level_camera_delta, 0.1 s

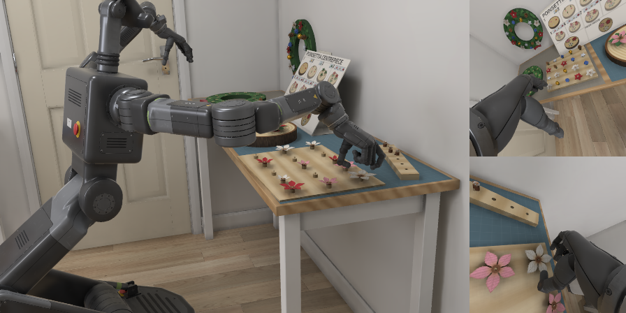R 314 459 1270, 0 100 0, 92 0 -40, 32, tips 15 14 109, 15 80 110, 6 44 74, -10 40 66, -21 39 60. L -243 236 2044, 0 100 0, -85 0 -52, 96, tips 15 12 123, 21 -106 124, 4 -106 125, -13 -107 122, -28 -104 102. Base. Camera 501, -2 30 95, 100 5 0

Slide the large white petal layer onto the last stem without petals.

R500502500500500500501t500500500i500500500m500500499r500500500l500500500 L500500500500500500500 B500500500
